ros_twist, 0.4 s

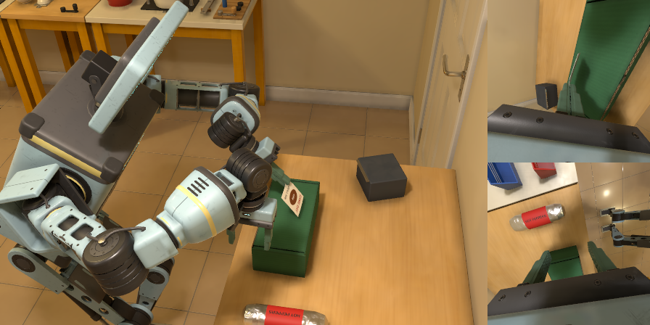R 535 -216 212, -4 0 -100, -100 3 4, 71. L 570 45 168, 71 -1 -70, -70 2 -71, 0. Base. Camera 754 -1032 1132, -20 75 -63, 97 22 -5

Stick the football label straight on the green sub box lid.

right_twist: {linear: {x: 0.000, y: 0.000, z: 0.000}, angular: {x: 0.00, y: 0.00, z: 0.00}}
right_gripper: {position: 0.071}
left_twist: {linear: {x: -0.010, y: -0.011, z: 0.001}, angular: {x: -0.01, y: 0.02, z: -0.01}}
left_gripper: {position: 0.001}
cmd_vel: {linear: {x: 0.000, y: 0.000}, angular: {z: 0.000}}
